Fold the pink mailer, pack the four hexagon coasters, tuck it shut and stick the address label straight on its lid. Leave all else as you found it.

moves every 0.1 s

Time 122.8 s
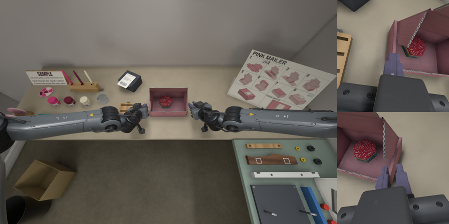C562 R528654347470563571590495543016e603563274 L461657347521566572597477492000e383571277 E500562

R517480502494475496500e533496473 L494500504478507485500e483491488
R512479503499475497524e527501476 L499505507478507486500
R507478504505475498500e520504481 L506507510479507486500
R502478505508476500500e514502486 L510510511479507486500
R498478505510477501500 L511512512479506486500
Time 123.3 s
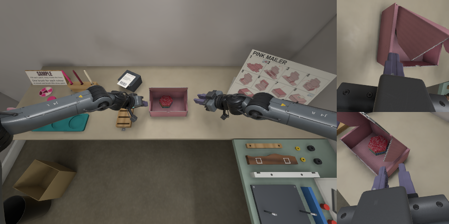C562 R532642349443562554561487578031e617563262 L463660352548580536586449496000e382570276 E500562

R496478505512477502500 L510508510483505488500
R495479505513478503500 L505504504
R494480504514478504500
R494480503514478504500
R494479504514478503500
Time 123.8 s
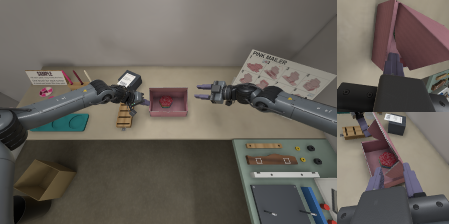C562 R529630351420545538525467591040e617563262 L465662353556579526582443499000e387573279 E500562

R493479504514478503500e489499512
R490483504512480503500e486500514 L500500500
R485491504508485502500e484503515
R485498504505491501500e486504513
R491499502
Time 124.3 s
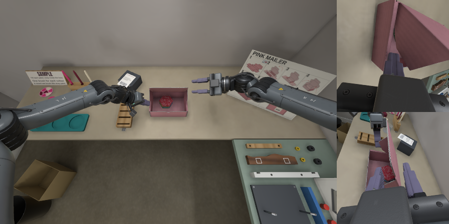C562 R523624354410537521500452587040e610565269 L465662353555579526582443499000e387574279 E500562

hold
hold
hold
R493505502502500501500 L500506501
R486510503503500501500 L501512502
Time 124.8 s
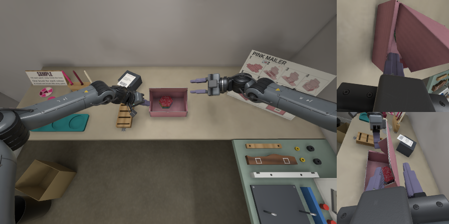C562 R521626354409536522501450587040e609566270 L465664354555579526582443499000e388574279 E500562

R482511503502500500500 L501514501
R481509504 L500514502
R481508504 L500514502
R483507504500500500460 L500514501
R491505502 L499515499
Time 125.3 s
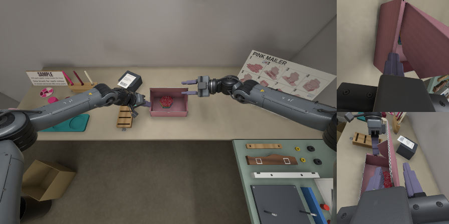C562 R511631356409536522501449586040e603570274 L466668355557578526581441499000e390578280 E500562

hold
hold
hold
hold
hold
hold
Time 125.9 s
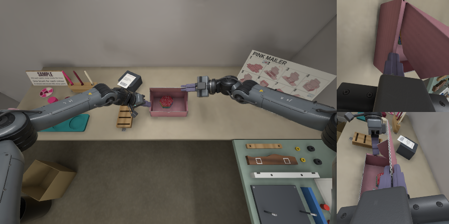C562 R511631356409536522501449586006e603570275 L465668355558578525581441499000e390578280 E500562

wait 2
R501501498502500500500
R501508489508500500500
R501516479516500500500e511503492
R501525473521500500500e515513488
R501530472524500500500e516527485
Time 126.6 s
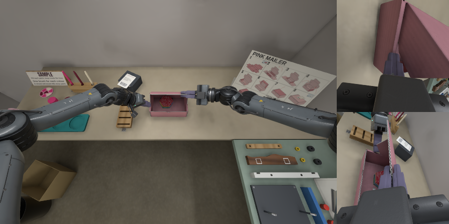C562 R511636349410531530501431572006e607573271 L465668355558578525581441499000e390578280 E500562

R502533475526499500500e508532489
R502533479527499501500
R501532483526500501500e498537492
R501531485526500500500e495539492
R501524490526500500500e491535495
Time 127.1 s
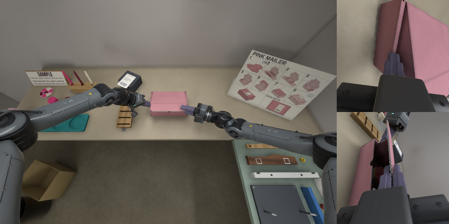C562 R511653338409513540500405530006e608591266 L465668355558578526581441499000e390578280 E500562

R501516495527500500500e487530498
R501506500527500500500e485526500
R501499504527500500500e484523501
R501494508528501500500e482521502
R500491511528501500500 L499515497
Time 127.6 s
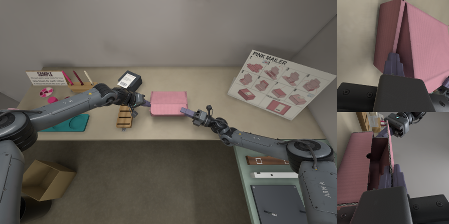C562 R511656339409494541500401485007e601604266 L466668355558578526581441499000e390578280 E500562

R500485518527501500500
R500480524527501501500
R500480527524501501500
R500483525517502500500 L499515497
R500486514499502500500
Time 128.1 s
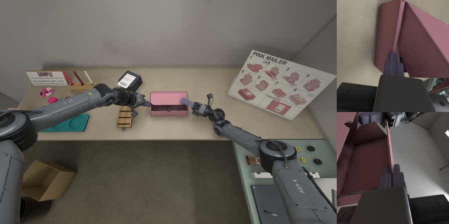C562 R511646351409475533500420440007e585615268 L466668355557578526581441499000e390578280 E500562

R501490503482502501500
R502493497475501500500e533462505
R501493495474500499523e530461504
R501492495473499499500e526464501
R501492496474499500500e521468499
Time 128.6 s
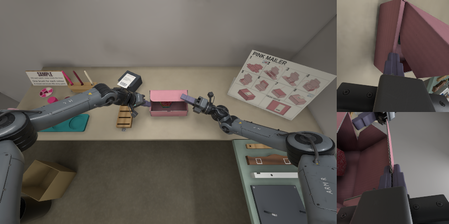C562 R511641351410491543500402480006e600597270 L465668355557578526581441499000e390578280 E500562

R500492497477499500500
R503494497481499499500
R514496493488499499500
R524496489494501499523
R526491488493506497500
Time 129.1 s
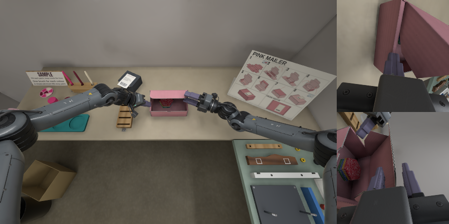C562 R515638349410504543500400509036e610586267 L466668355558578526581441499000e390578280 E500562

R521482490491511495500e531474476
R509477495489516492500e525472479
R496477500488519490500
R487479504488520489500
R482485505488521489500
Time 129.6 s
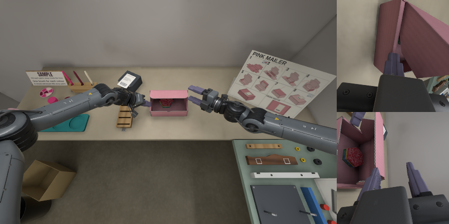C562 R519626348430528565492406532053e619571259 L466668355558578526581441499000e390578280 E500562

R475492507488521489500
R470498508488521489500
R467500509488521490500e446475542
R466501509488521490500e430473544
R465501509488521489500e417478540
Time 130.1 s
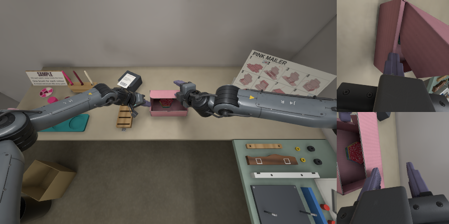C562 R502624352466555577492417556053e595558279 L466668355557578526581441499000e390578280 E500562

R466501508488521489500e410487532
R469501505489520490500
R474501503490517492500
R485502500494511495500
hold
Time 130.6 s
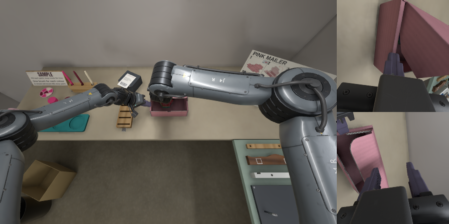C562 R487623356500570571500429570053e556555289 L466668355558578526581441499000e390578280 E500562

hold
hold
hold
hold
R501502499
R501502498
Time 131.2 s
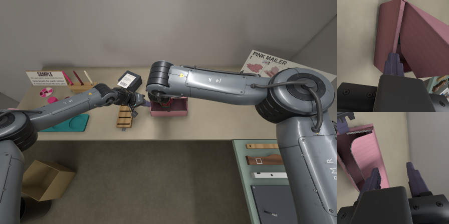C562 R487624356500570571501429570053e556555289 L466668355558578526581441499000e390578280 E500562

hold
hold
hold
R501510498
R502518497
R502521497499499500500
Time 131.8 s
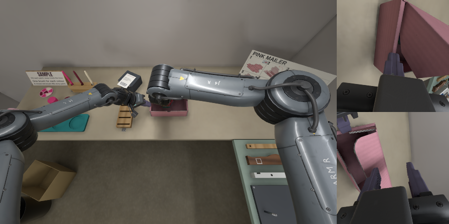C562 R487628355500570571501429570053e556557289 L466668355558578526581441499000e390578280 E500562

R502521497
R501522497500500500500
R501522497
R501521500e497509501
R501522502500500500479e496508501
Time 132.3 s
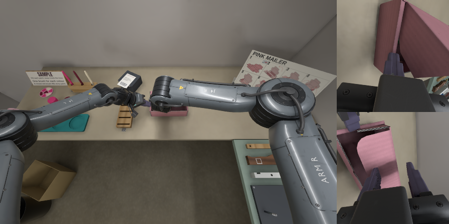C562 R487639354500571571500429571053e556563290 L466668355558578526581441499000e390578280 E500562

R501521503
R501521503
R501522503
R501521502502500500500
R501521498504500500500
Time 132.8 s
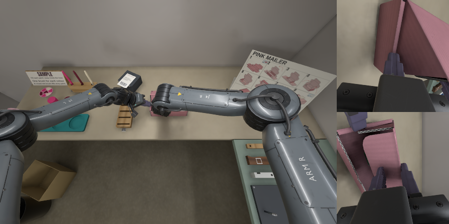C562 R487650356500570571500429570032e554569290 L466668355557578526581441499000e390578280 E500562

R501520495506500500500
R501520493507500500500
R502520492506500500500
R502520491502500500500e496509498
R502518490498500500532e496506498
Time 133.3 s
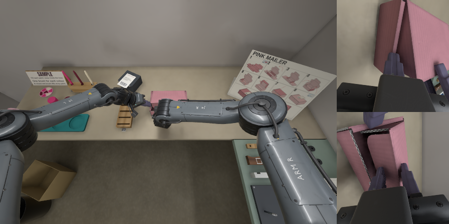C562 R487660352500563577500423563033e553575290 L466668355558578526581441499000e390578280 E500562

R501513491495500500500
R501509491492500500500
R501508490487500500500
R501510488483500499500
R501513488479500499500
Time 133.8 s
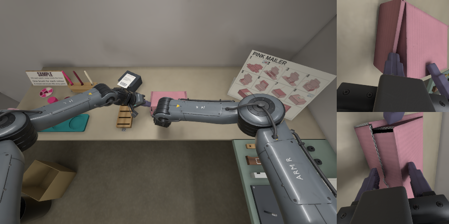C562 R488665347500577564500436577065e553577289 L466668355558578526581441499000e390578280 E500562

R501515490476500500500
R501516492478500500500
R501515493483500500500
R500509495490500500500
hold
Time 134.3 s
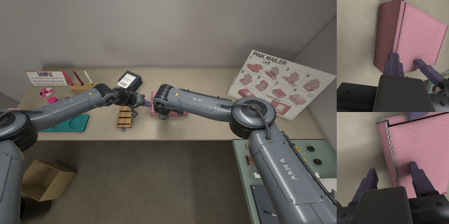C562 R488672343500594535500465594065e549580289 L466668355558578526581441499000e390578280 E500562

hold
R501489498 L498500497e501494502
R503476501500500501460 L496486498501500504532e497486501
R512470513500502506460 L491475503507506507500e494478499
R522473524500505511460 L482474507513512511500e492473498
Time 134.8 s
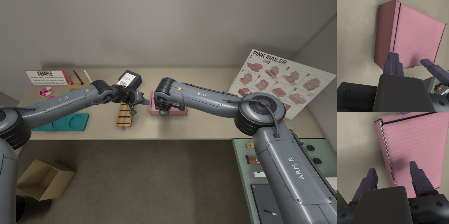C562 R488665344498594534501466594065e554575290 L464664355555579526583444496000e388572280 E500562

R529479529500506515500e545493498 L478483507515515513500
R531485530500506516500e545498495 L477492506516516514500
R532486532500506516460e542503492 L476496507517516515500
R531488531500506516460e538504490 L475497507517515514500
R527488527501505514472 L476496508516515514500
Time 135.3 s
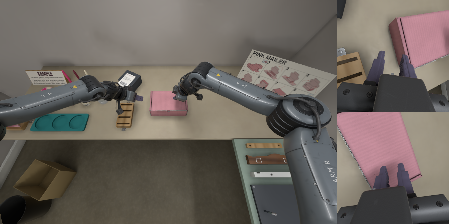C562 R505655360476590535521469593021e577574287 L452657359543582537587474458032e384563277 E500562

R522490521501504511500 L476497508516516514500e490499493
R511495512500502507500 L477495508517516514500e487503491
R503500504 L476497507516516514500e486506490
L477495508516516514500e483510487
R500500500 L477495508517515514500
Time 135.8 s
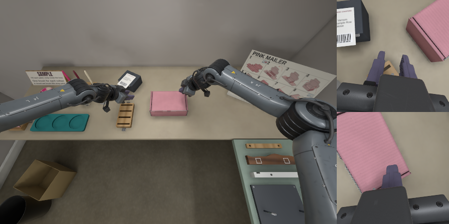C562 R513651368465586537530473591000e582575285 L439654364535579551571513431032e377564272 E500562

L477496507517515514500
L478495508517516514500e486506487
L478494508517516514500e486508487
L478495507516516514500e486507487
Re500499500 L478494507516516514500e488508487
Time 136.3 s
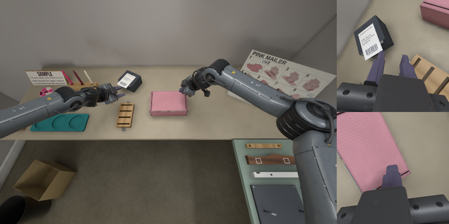C562 R513651368465586537530472591000e582575285 L425651368533567566536556425032e369567265 E500562

L478495507517516514500
L478495507517516514500
L479496508517516514500e493509490
L480498510517516514500e495512493
L482504511516515514500e501512501
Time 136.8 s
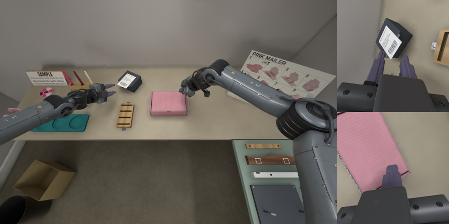C562 R513651368465586537530472591000e582575285 L413649373539554575496582443032e365572260 E500562

L490515517514513512500e511515511
L497524522511510509500
L504529521506505504500
L508527516502501501500
L506517509
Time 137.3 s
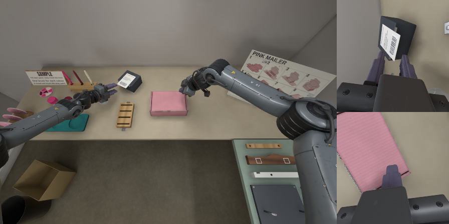C562 R513651368465586537530472591000e582575285 L412661383544547577477588459032e375583268 E500562

hold
hold
L500500500500500500500
hold
hold
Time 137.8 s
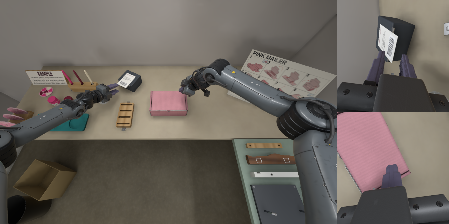C562 R513651368465586537530472591000e582575285 L412662384544547577477588459032e376584269 E500562

hold
R500500501
R499499501
hold
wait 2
L503503507
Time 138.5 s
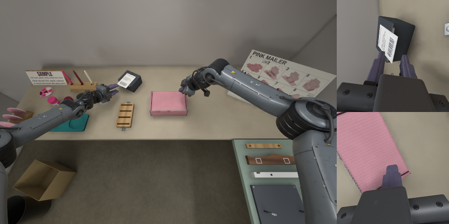C562 R512651368465586537530472591000e582575285 L412662384544547577477588459032e376584269 E500562

L505507513
L508509514
L507508514
L507508514
L507508514
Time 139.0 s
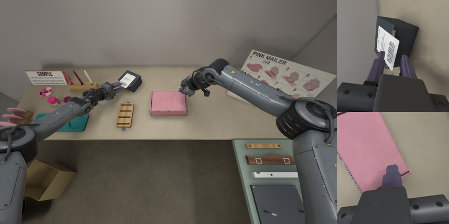C562 R512651368465586537530472591000e582575285 L416666391544547577477588459032e385591274 E500562

L507509514
L506507514500500500468
L504502508
L501496502
L498493500
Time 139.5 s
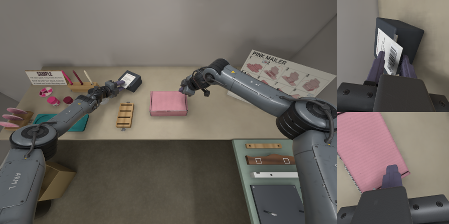C562 R512651368465586537530472591000e582575285 L419668397544547577477588459032e393595277 E500562

L499493500
hold
L500497499
L497492494
L494484487
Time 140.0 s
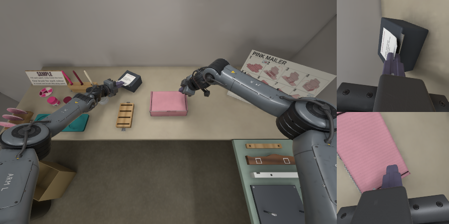C562 R513651368465586537530472591000e582575285 L418665396544547577477588459000e389592276 E500562

L491478483500499500500e470471488
L496475482501498500500e472471488
L511477483503495499500
L526481483504492499500
L538485485506489498500
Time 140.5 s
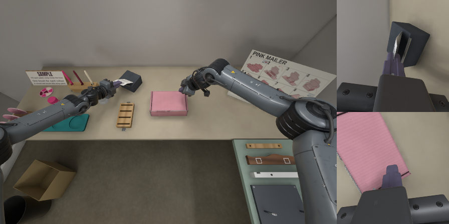C562 R512651368465586537530472591000e582575285 L421653386538543582481590461000e376579270 E500562

L542488488507488498500
L543491488507488498500e509505507
L543490488507487498500e514506510
L544490488507487498500e520509514
L543491488506488499500
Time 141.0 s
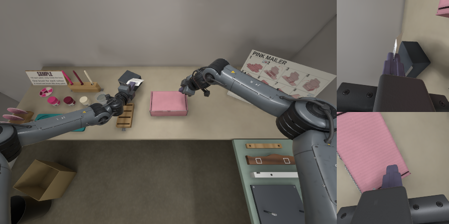C562 R512651368465586537530472591000e582575285 L445646379518531594493595470000e381582274 E500562

L543494486506489499500
L543496485506490499500
L543500483504492499500e536511517
L543503483503494499500e538508516
L542507482502496499500e539508515
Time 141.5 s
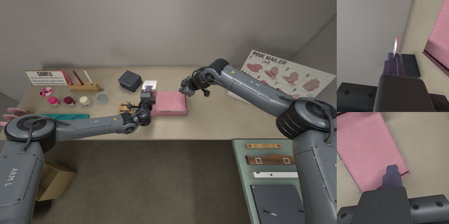C562 R512651368465586537530472591000e582575285 L469645370502522597499598478000e399589282 E500562

L542510480502497500500
L542511480
L541512480
L534511483
R500500500 L527509486
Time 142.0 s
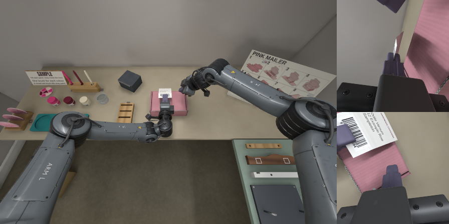C562 R512651368465586537530472591000e582575285 L491651359500520598500598480000e420593287 E500562

L515504493
L505501498
hold
hold
R491503504 L499509499
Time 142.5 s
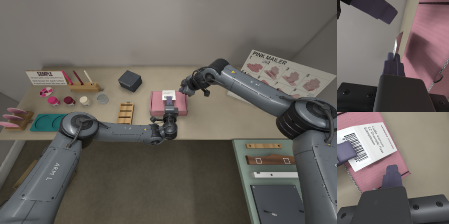C562 R512651368465586537530472591000e582575285 L495652357500520598500598480000e423594287 E500562

R480507508 L498518498
R470510511 L498519498
R467512513 L500517498500501499500
R469515512 L500515497
R475517509 L499513496499500500500
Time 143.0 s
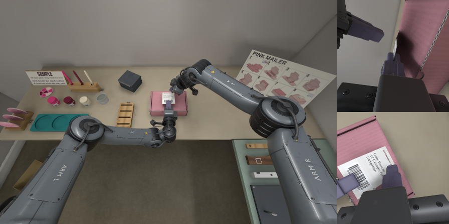C562 R498657374465586537530473592000e563579289 L494662356500520598500598480000e426599285 E500562

R483519504 L500512496
R490519501 L501511496498500500500
R496518500 L501507497
R499516500
R500513500
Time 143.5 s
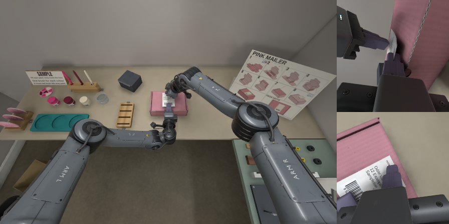C562 R492667375465586537530473592000e554584288 L495666354500523597500597477000e427602284 E500562

R500512500
hold
R501511499 L500500498500500500510
L500499498500500500509
hold
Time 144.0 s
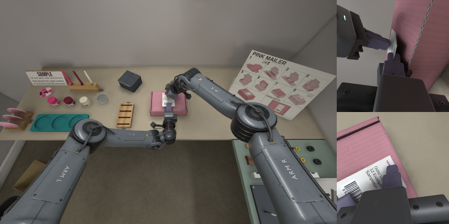C562 R492667375465586537530472591000e553585288 L494666354500522597500597478000e427602284 E500562

L500499498
L500498496
L500497487
L496496479499501501540
L485490477494504501540
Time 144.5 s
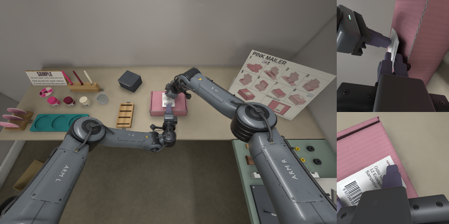C562 R492667375465586537530472591000e553585288 L494665349501523597500597477009e426599285 E500562

R500509499 L473483481490506501540
R500503498 L466479486488508501540
R500496495 L466478487486509501540
R500493484 L467477489487509502535e423503462
R501493475 L469478490489509502500e438503460
